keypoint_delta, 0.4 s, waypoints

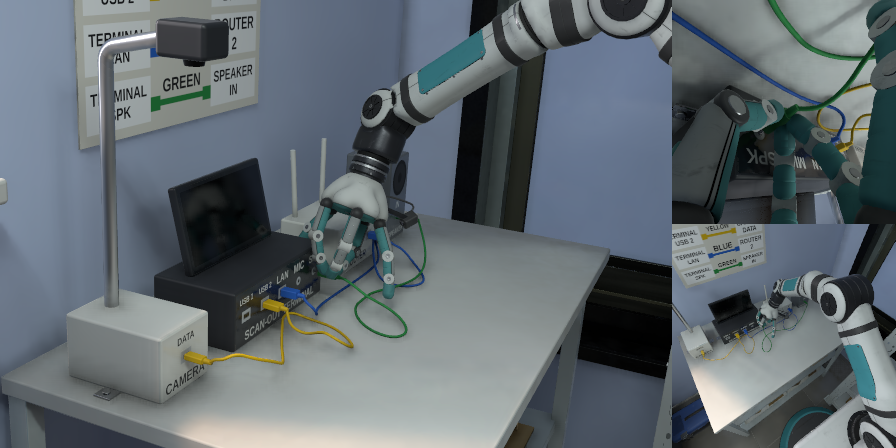R 18 473 1257, -31 89 -34, -45 -45 -77, 5, tips 0 -14 146, 90 -29 145, 7 6 146, -5 7 144, -89 -30 145. Camera 1376, 2 30 95, 100 -5 0

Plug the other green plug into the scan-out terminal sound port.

R498499500497498497503503505t502514491i501500500m491489492r506491493l499500500
